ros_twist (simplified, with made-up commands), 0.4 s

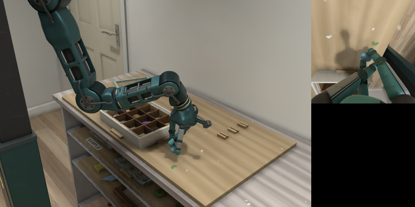R 359 -266 78, -13 4 -99, -95 28 13, 37, tips 0 34 136, 20 12 163, -20 11 163. Base. Camera -257 -938 694, 54 71 -45, 79 -61 -1

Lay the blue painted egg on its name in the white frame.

twist: {linear: {x: -0.010, y: 0.124, z: 0.093}, angular: {x: 0.00, y: 0.01, z: 0.53}}
gripper: {position: 0.022}
thumb: {thumb_x: 0.000, thumb_y: 0.000, thumb_z: 0.000}
index: {index_x: 0.000, index_y: 0.000, index_z: 0.000}
middle: {middle_x: 0.000, middle_y: 0.000, middle_z: 0.000}
cmd_vel: {linear: {x: 0.000, y: 0.000}, angular: {z: 0.000}}
